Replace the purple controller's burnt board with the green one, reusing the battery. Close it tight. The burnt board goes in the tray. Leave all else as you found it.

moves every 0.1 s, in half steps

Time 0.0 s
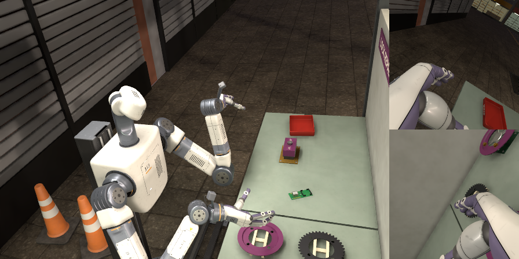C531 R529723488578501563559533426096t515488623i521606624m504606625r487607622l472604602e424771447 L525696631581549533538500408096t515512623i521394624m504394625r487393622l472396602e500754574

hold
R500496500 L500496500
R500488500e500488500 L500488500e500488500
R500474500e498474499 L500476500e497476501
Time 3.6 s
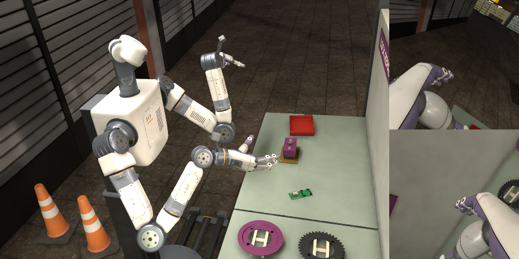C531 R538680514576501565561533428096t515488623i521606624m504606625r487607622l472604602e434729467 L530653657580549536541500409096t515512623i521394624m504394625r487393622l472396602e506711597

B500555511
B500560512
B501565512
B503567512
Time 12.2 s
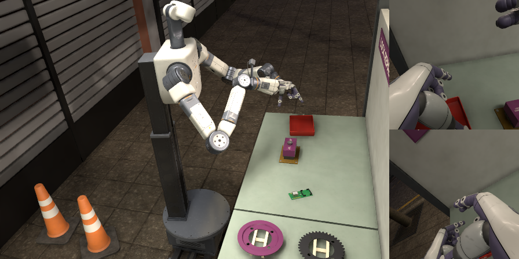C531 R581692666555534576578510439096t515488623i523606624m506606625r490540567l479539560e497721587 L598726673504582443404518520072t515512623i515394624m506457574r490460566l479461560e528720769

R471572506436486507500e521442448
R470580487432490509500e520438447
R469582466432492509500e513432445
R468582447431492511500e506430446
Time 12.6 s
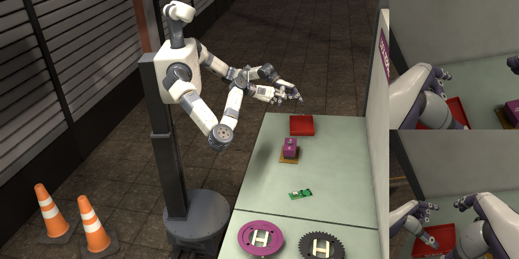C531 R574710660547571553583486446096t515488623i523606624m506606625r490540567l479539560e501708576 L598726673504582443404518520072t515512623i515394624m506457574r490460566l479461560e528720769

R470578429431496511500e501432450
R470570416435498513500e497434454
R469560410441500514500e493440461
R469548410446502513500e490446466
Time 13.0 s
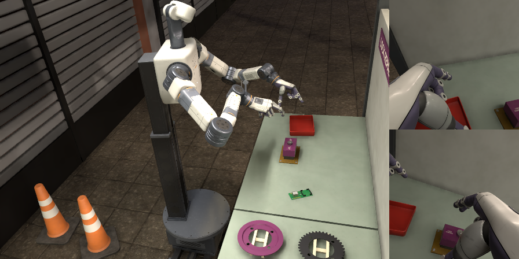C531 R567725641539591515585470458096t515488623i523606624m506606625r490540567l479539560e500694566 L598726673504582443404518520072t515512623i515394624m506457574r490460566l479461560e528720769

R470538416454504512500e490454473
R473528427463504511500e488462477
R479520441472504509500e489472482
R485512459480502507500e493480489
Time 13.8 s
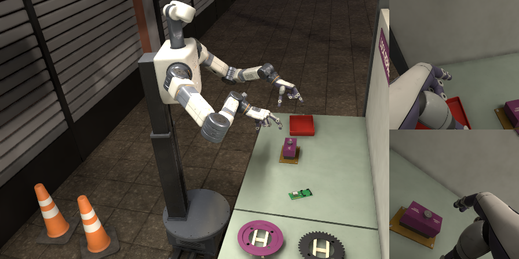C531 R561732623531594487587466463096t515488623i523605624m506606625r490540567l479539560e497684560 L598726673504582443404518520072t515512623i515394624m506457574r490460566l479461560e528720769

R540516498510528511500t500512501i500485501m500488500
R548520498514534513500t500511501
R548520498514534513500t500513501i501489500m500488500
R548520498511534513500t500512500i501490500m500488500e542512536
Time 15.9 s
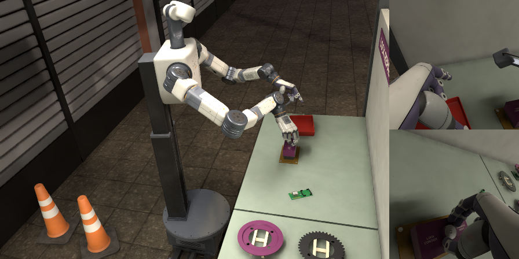C531 R586753622500600500546500411028t515526624i523569625m506569625r490540566l479539559e517697584 L598726673504582443404518520072t515512623i515394624m506457574r490460566l479461560e528720769

R500510500e502498501
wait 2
Rt500498500
hold
Rt500505500i500494500m500494500
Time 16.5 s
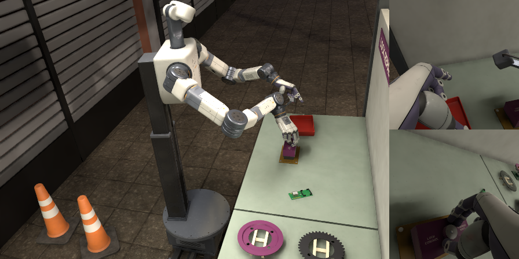C531 R587753622500600500546500411029t515525624i523569625m506569625r490540566l479539560e517696584 L598726673504582443404518520072t515512623i515394624m506457574r490460566l479461560e528720769

R499502502500498500500t501505499i500496499m500498499
R499500502500496500500t502518495i499491498m500492497r500500498l500501498
R498500499499492502500t503530489i498486495m500487494r500500497l500500497
R501498498500484500500t504531487i498485495m500486494l501500497
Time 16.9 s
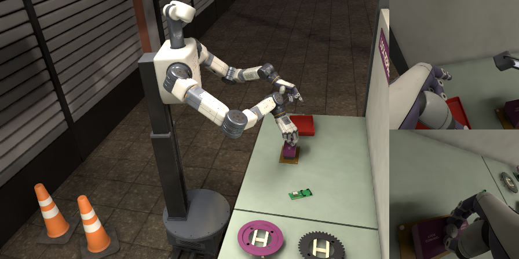C531 R586753622500600500549500413017t515531623i523563624m506564624r490540564l479539558e517696583 L598726673503582443404518520072t515512623i515394624m506457574r490460566l479461560e528720769

R502498497500468500500m499487495r500500497l501500497
R502498497500450500500r500500497
R502498497500422500500l500500498e462470443
R502498497500398500500t502529487r500500497l500500498
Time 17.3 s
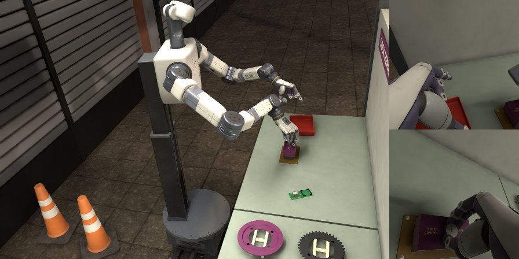C531 R586753622499600500577501436016t517531623i523563624m505563624r490540561l479539555e512693576 L598726673504582443404518520072t515512623i515394624m506457574r490460566l479461560e528720769

R501498498501388498500e445456431
R501498498501388498500t501529487r500501497l500501498
R501498498503400499500e471448458
R501500498503416499500
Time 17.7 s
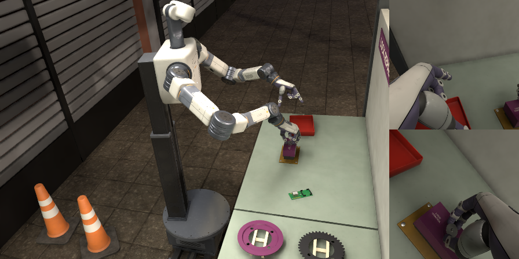C531 R586753622499600500600501509016t517532623i523563625m505563624r490541558l479540553e503683564 L598726672504582443404518520072t515512623i515394624m506457574r490460566l479461560e528720769

R503500499500424500500r500501499l500501499
R503498499500430500500
R503498499501434498500
R503500499501438498500t500528488r499501499l500501499
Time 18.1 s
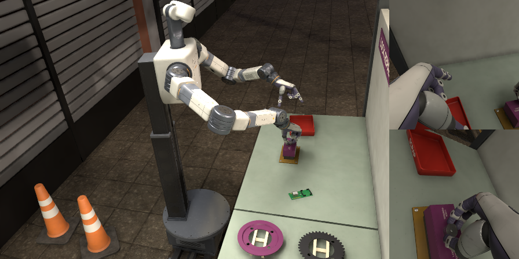C531 R586753622499600499581501558016t516532623i523563625m505563624r490541557l478541552e504677563 L598726673504582443404518520072t515512623i515394624m506457574r490460566l479461560e528720769

R503498499501450498500
R504498500502472501500
hold
hold
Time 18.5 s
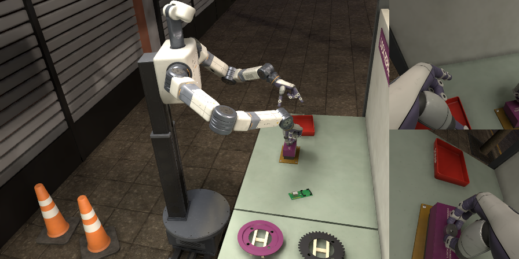C531 R586753622499600500565501576016t516532623i523563625m505563624r490542556l478542551e505678564 L598726672504582443404518520072t515512623i515394624m506457574r490460566l479461560e528720769

hold
R496498527t500518494i499491497m501493497r500501500e507494504
R494498545t500503500i500499500m500499500r500501500e514490508
R524498519t502500500i500504501m500502501r500499500e525498517
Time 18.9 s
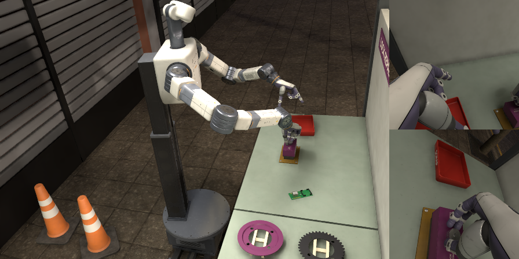C531 R585753625499600500566501576019t514526625i523559624m505561624r490543556l478542551e506677564 L598726672504582443404518520072t515512623i515394624m506457574r490460566l479461560e528719769

R555498474t504502499i501507502m499504501r500499500
R537498445i500503500m500502500
R493500449501500498500t494509498
R444504493t498502499m501500500r500499502l500499502
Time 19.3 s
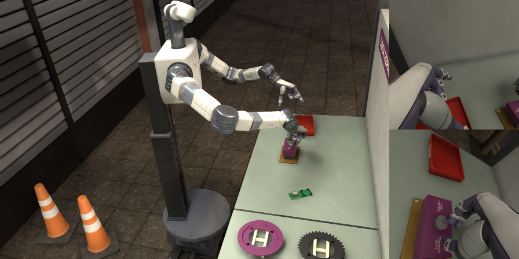C531 R589753616499600500566500575021t516528623i523566625m505564624r490542556l478542551e506678564 L599727673503582443404518520072t515512623i515394624m506457574r490460566l479461560e528720770

R425498544t499499501i501502501m501502501r500499503l500499503
R453500572i501496500l500499503 L494496503500502500500
R502504559i501491499m501495499r500500502l500500502
R557500505i500498500m500495499r500500502e542504531 L499498502500500500500
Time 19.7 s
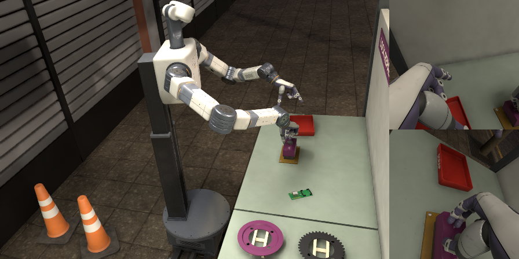C531 R584753627500600500565500576024t515527624i524565625m506567625r490541560l478541554e506678564 L597726673503582443404518520072t515512623i515394624m506457574r490460566l479461560e528719770

R574502453m500499500l501500502
R538500432i500501500r500500502
R490500441t489508499r500500502
R442504496t495504499i500501500r500500502l500500502
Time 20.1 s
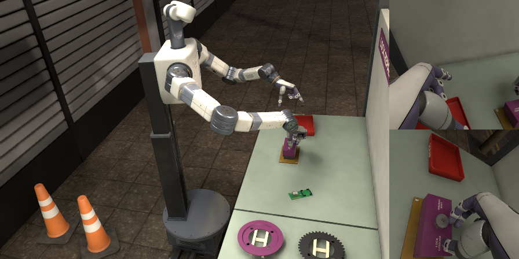C531 R589753616500600500566500575026t517527624i523568626m506566625r490541562l478541556e506678564 L598726672503582443404517520072t515512623i515394624m506457574r490460566l479461560e528719769

R428498548t498501500m500501500r500500502
R455502573r500500502
R503504558i500492498r500500502e534502525
R556500503i500498500m501496499r500500502l500499501e540504530
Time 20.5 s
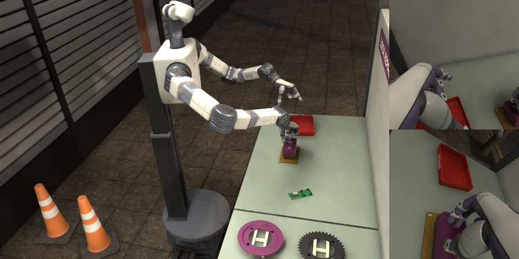C531 R585753627500600500565500576025t515527625i523566625m506567625r490540564l478541558e506678564 L598726673503582443404518520072t515512623i515394624m506457574r490460566l479461560e528719770

R574500453m501499500 L504504498
R537500433i500501500
R491498444t488509498l501500501
R442504496t497504499l501500501
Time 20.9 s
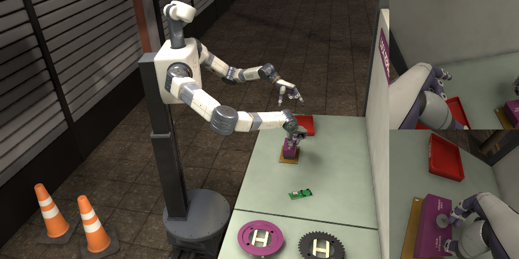C531 R589753616499600500566500575026t515527624i523568625m507567625r490540565l478540559e506679564 L599727672503582443404517520072t515512623i515394624m506457574r490460566l479461560e528719770

R429498547
R456502572l500499501e506488501
R503504558t501500500i500493499m500494498
R556500503i500498500m500496499
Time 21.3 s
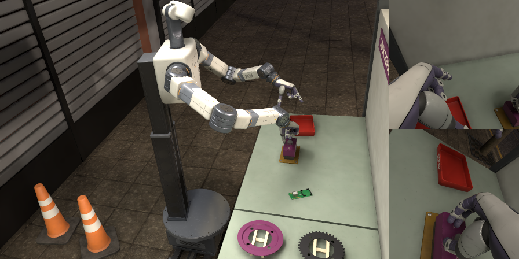C531 R585752627500600500565500576024t515527624i523566625m506567625r490540566l478539560e506677564 L598726673503582443404518520072t515512623i515394624m506457574r490460566l479461560e528719770

R572502452m500499499
R537502433t495500500i500501500m500500501
R491500439t489507499m500501500
R442504496t495504499
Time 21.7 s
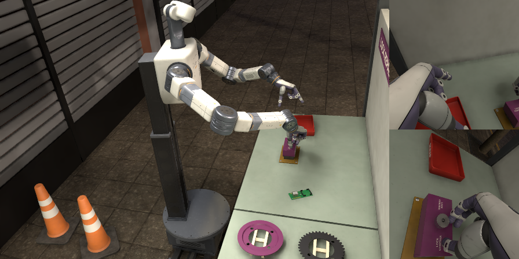C531 R589753616500600500566500575027t517527624i523569625m506567626r490540566l478539560e506679564 L598727672503582443404517520072t515512623i515394624m506457574r490460566l479461560e528719770

R431498548t498501500
R458500573i501493499e508488502
R504502556i500492499m501494499
R556500503i500498500
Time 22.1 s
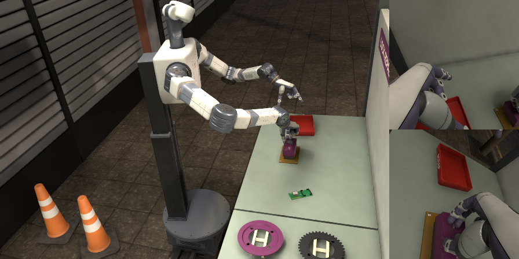C531 R585752627500600500565500576025t515527624i523566625m507567625r490540566l478539560e506677564 L598726673503582443404518520072t515512623i515394624m506457574r490460566l479461560e528719770

R571504453t501500500m500499500
R538502432t496501500
R493498440t488509499i500501500
R442502496t496505499
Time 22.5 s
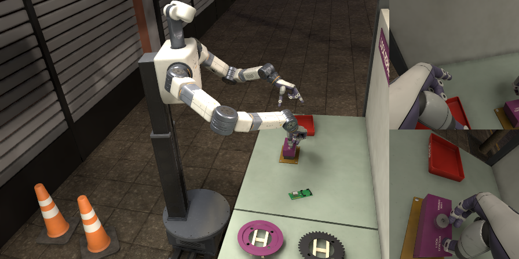C531 R589753616499600500566500575026t515527625i523568625m507567625r490540566l478539560e506679564 L599727672503582443404517520072t515512623i515394624m506457574r490460566l479461560e528719769

R428498548t499501499e472482477
R456502572e508488502
R504504556t500499500i500493499
R556500503i500498500m500496499
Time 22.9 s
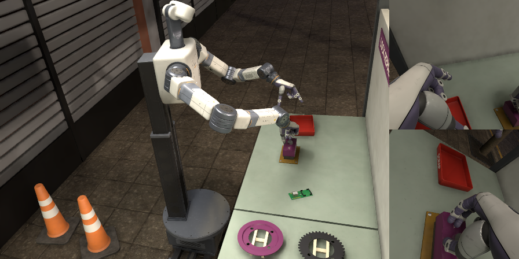C531 R585752627500600500565500576025t515527624i523566625m506567625r490540566l478539560e506677564 L598726673503582443404518520072t515512623i515394624m506457574r490460566l479461560e528719770

R573502454m500499500
R538500432i500501500
R496500440t489508499
R470504492t496505499
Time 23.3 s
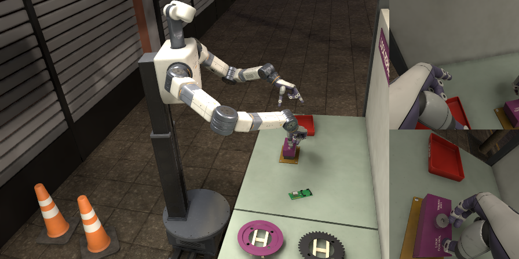C531 R589753616499600500566500575025t516527624i523567625m506566625r490540566l478539560e506679564 L598726672503582443404517520072t515512623i515394624m506457574r490460566l479461560e528719770

R473498535t499501500
R482498538i501499500
Ri501496500
R501500503i500499500
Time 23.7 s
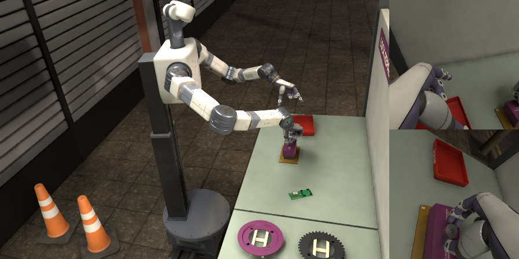C531 R586753622500600500566500576025t515527624i524567625m506566625r490540566l478539560e505678564 L598726673503582443404518520072t515512623i515394624m506457574r490460566l479461560e528719770

R501502498
hold
hold
R492498530e508488502
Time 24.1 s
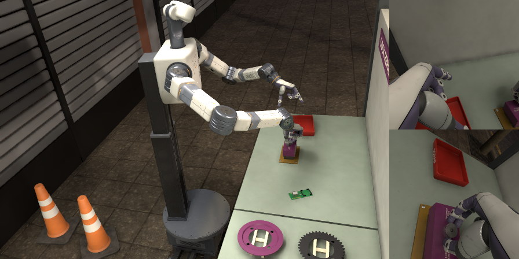C531 R586753622499600500566500575025t515526624i524567625m506566625r490540566l478539560e505679564 L598726672503582443404517520072t515512623i515394624m506457574r490460566l479461560e528719770

R492498546
R525498508
R556500456t500502500
R534500434t495505499
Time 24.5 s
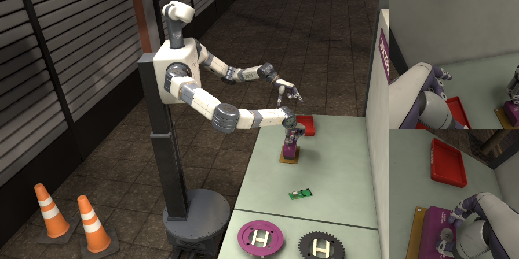C531 R591752621499600500566501575031t520520625i524567625m506566625r490540566l478539560e509678566 L598726673503582443404518520072t515512623i515394624m506457574r490460566l479461560e528720770

R491498444t491511499
R443504495t497504499
R429498547t499500500e472482477
R457502570t500499500i501493499
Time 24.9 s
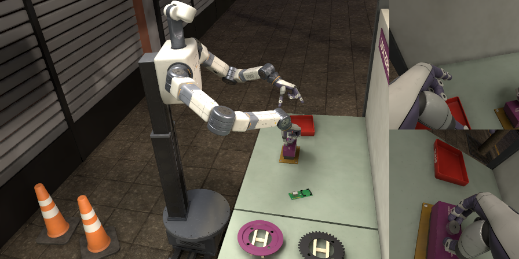C531 R582752622500600500566500575029t514527624i524569626m506573627r490540566l478539560e503677561 L599726672503582443404517520072t515512623i515394624m506457574r490460566l479461560e528720770

R504502556i500493499
R558500504i500498500
R574502453
R536502431i500501500
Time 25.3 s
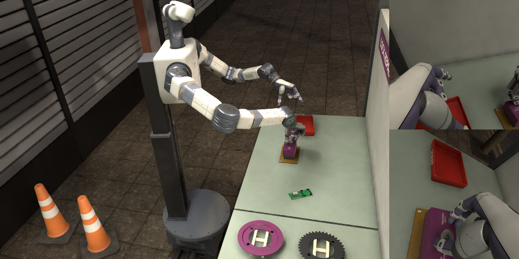C531 R591752621499600500566501575032t524520625i524566625m506567625r490540566l478539560e509679566 L598726673503582443404518520072t515512623i515394624m506457574r490460566l479461560e528720770

R491500439t489507500
R444504497t495504499e464484470
R429498547t498501500
R457502570
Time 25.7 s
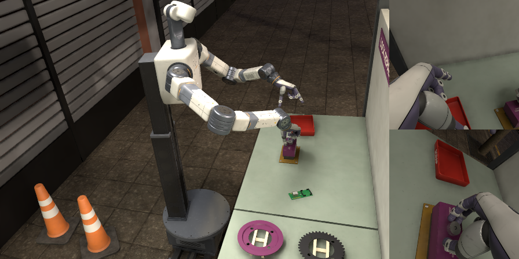C531 R582752623500600500566500575029t515527625i524569626m506572627r490540566l478539560e503676561 L598726672503582443404517520072t515512623i515394624m506457574r490460566l479461560e528720770

R508502553i500494499
R559500502i500499500
R573504450
R535502432t496502499
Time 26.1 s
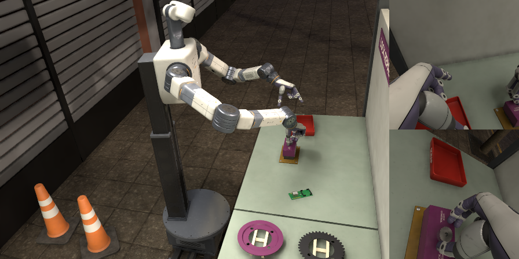C531 R592752620499600500566501575030t518522626i524567625m506567625r490540566l478539560e509679566 L598726673503582443404518520072t515512623i515394624m506457574r490460566l479461560e528720769

R487498446t491510498
R441502498t499503499e463484469
R430498545
R466502543
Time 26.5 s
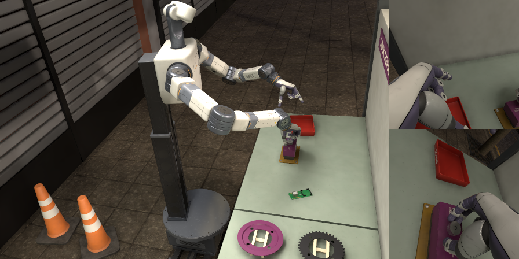C531 R582752622500600500565500576029t515527624i524569626m506573627r490540566l478539560e503677562 L598726673503582443404517520072t515512623i515394624m506457574r490460566l479461560e528720770

R518502508i500495499
R533502491m500494498
Rm500495498
Rm500499499
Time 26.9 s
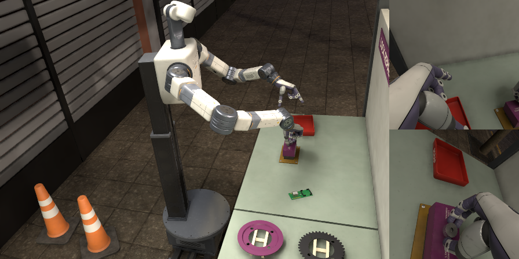C531 R587753621499600500565500576023t515527624i524566625m507565624r490540566l478539560e505678564 L598727672503582443404517520072t515512623i515394624m506457574r490460566l479461560e528720770

Rm500501500
Ri500501500m500502501
hold
R503500499t500504500i500496500m500496500
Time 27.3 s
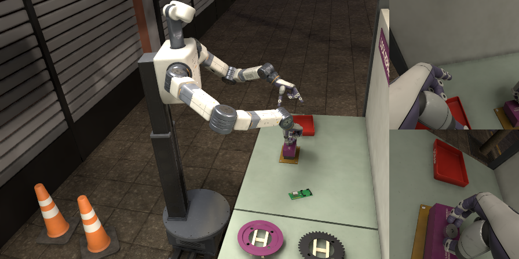C531 R586752622499600500565500576024t515527624i524567625m507567625r490540566l478539560e506678564 L598726673503582443404518520072t515512623i515394624m506457574r490460566l479461560e528720770

R503498499m500495500
R500496500t500504500i500495500m500495500
Ri500499499m500500499
Rt501510497i499497498m499497498r500500498l501501498
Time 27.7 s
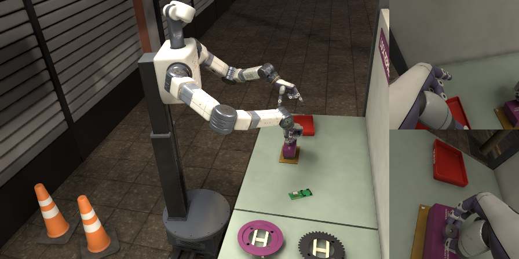C531 R586752622499600500565500576020t515529625i524564625m507564625r490540566l478539560e506677564 L598726673503582443404518520072t515512623i515394624m506457574r490460566l479461560e528720770

R500498500t502516495i499494498m499494497r500500497
R500496500t502516494i499493498l501501497
Rt501515495i499492498m500493497r500500497
R502496501i498491498r500500497l501500498
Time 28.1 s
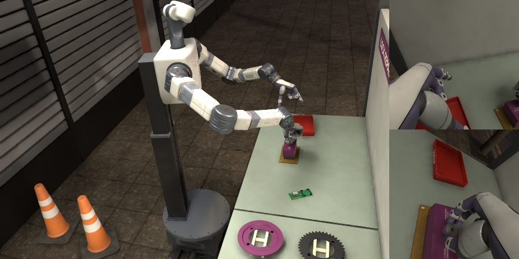C531 R586752621499600500566500576017t515532623i524564625m506563625r490541562l479540557e505677563 L598726672503582443404517520072t515512623i515394624m506457574r490460566l479461560e528720770

Rt501514496m500492497l500500498
Rr500500497l500500498
hold
Rm500494498r500501497l500501498
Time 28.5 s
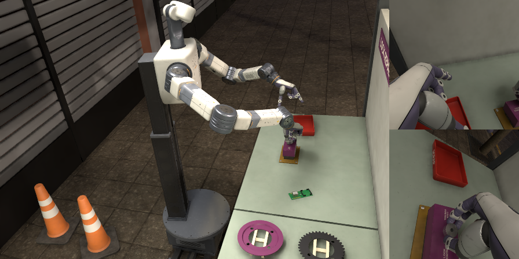C531 R586751622499600500565500576017t515531624i523563625m506562624r490540559l479540554e505677563 L598726672503582443404517520072t515512623i515394624m506457574r490460566l479461560e528720770

R500494500 L496506479501502503500t500489501i500511501
R500488500 L487514439504504505500
R500484500r500501498l500501498 L482522408507506508500t500487501i500508501
R498482499 L481528398507506508500t500495500i500506500
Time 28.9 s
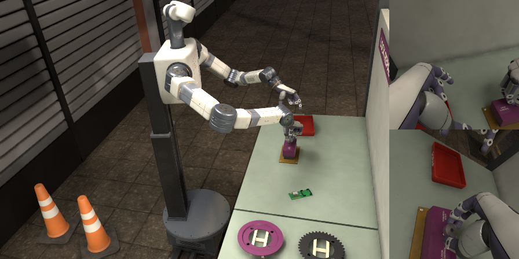C531 R586749622499600500566500576017t515531624i523563625m506563625r490542557l478541552e505676563 L595730659497584445404512524053t515499624i515405625m506457574r490460566l479461560e530721760

R494482487500498500500 L480534400507506508500t500495501i500507501
R484480468500496500500 L479536405505506507500t500483500i500520500m500500498r500500498l500500498
R471490446500494500500 L479540409505506507500t500492500i500507500m500500499r500500499l500500499
R462508429500492500500e452496472 L477544408505506507500t501483499i501515499m500500497r500500497l500500498e505492424
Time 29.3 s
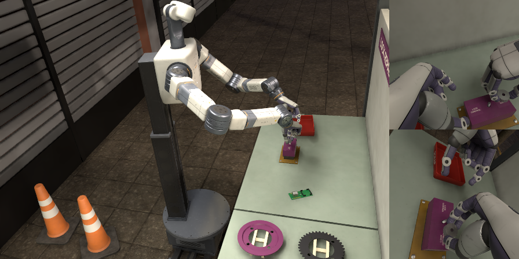C531 R582746613500600500563500578017t515531624i523563625m506563625r490542556l478542551e500675559 L590738639489585449404505529034t515488625i515420626m506456573r490460565l479461559e532721742

R460524421500492500500 L479546409505506507500t500509500i500489500m500500501r500500501l500500501
R464534423500492500500 L482550411505506507500m500500502
R466546431500492500500 L486542432506504506500e504484442
R468556440500492500500 L493520468t500505499e507488476
